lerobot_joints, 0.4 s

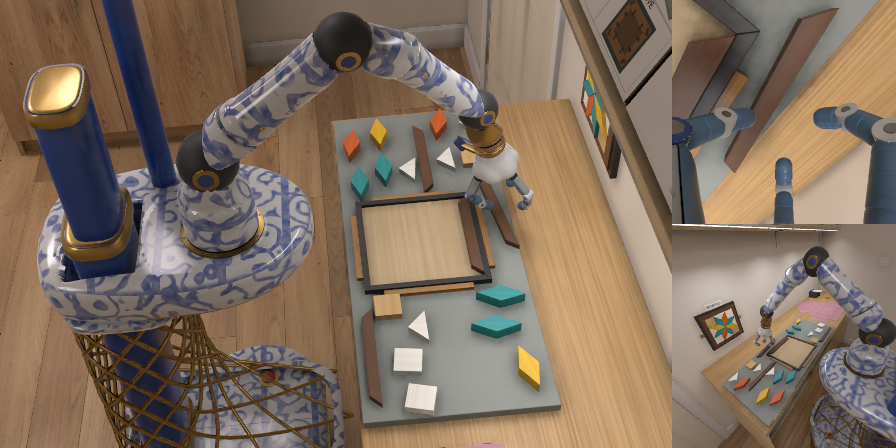R joints 3 42 13 97 -19 26 14, 616 72 856, 27 4 -96, 95 15 28, 60, tips 0 -38 140, 33 19 139, -33 19 139. Torso joints 529. Base. Camera 283 -1316 2230, 0 70 -71, 100 -6 -7
{"j1.pos": 2.6, "j2.pos": 42.3, "j3.pos": 13.4, "j4.pos": 97.1, "j5.pos": -19.3, "j6.pos": 26.5, "j7.pos": 13.5, "grip.pos": 42, "thumb_x.pos": 0.0, "thumb_y.pos": -37.6, "thumb_z.pos": 140.0, "index_x.pos": 32.9, "index_y.pos": 19.1, "index_z.pos": 139.2, "middle_x.pos": -32.7, "middle_y.pos": 18.7, "middle_z.pos": 139.3, "t1.pos": 528.9, "forward.pos": 0.0, "left.pos": 0.0, "turn_left.pos": 0.0}

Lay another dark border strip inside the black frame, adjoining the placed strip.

{"j1.pos": 0.6, "j2.pos": 42.9, "j3.pos": 11.2, "j4.pos": 94.6, "j5.pos": -14.4, "j6.pos": 31.2, "j7.pos": 21.9, "grip.pos": 33, "thumb_x.pos": 0.0, "thumb_y.pos": -31.6, "thumb_z.pos": 137.2, "index_x.pos": 27.8, "index_y.pos": 16.5, "index_z.pos": 137.1, "middle_x.pos": -28.6, "middle_y.pos": 16.0, "middle_z.pos": 137.1, "t1.pos": 528.9, "forward.pos": 0.0, "left.pos": 0.1, "turn_left.pos": 0.0}
